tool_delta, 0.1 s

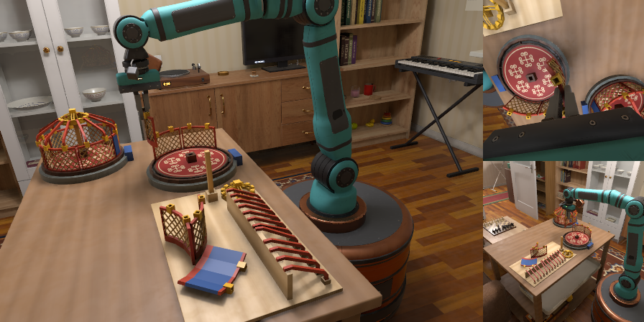R -294 284 1004, -1 100 0, -93 0 -37, 7. Base. Camera 489, -2 40 91, 100 6 0

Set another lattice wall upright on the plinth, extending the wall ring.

R500501535501500501493 B500500500
